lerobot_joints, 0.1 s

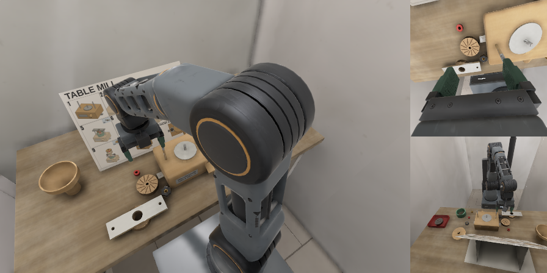R joints -16 3 117 0 60 16, 407 99 188, 1 0 -100, 1 -100 0, 89. Torso joints 488. Base. Camera 7 127 662, 56 -33 -76, -51 -86 0
{"j1.pos": -16.0, "j2.pos": 2.6, "j3.pos": 117.4, "j4.pos": -0.1, "j5.pos": 59.6, "j6.pos": 15.7, "grip.pos": 95, "t1.pos": 488.1, "forward.pos": 0.0, "left.pos": 0.0, "turn_left.pos": 0.0}

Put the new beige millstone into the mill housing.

{"j1.pos": -16.8, "j2.pos": 2.6, "j3.pos": 117.6, "j4.pos": -0.2, "j5.pos": 59.6, "j6.pos": 30.0, "grip.pos": 95, "t1.pos": 488.1, "forward.pos": 0.0, "left.pos": 0.0, "turn_left.pos": 0.0}
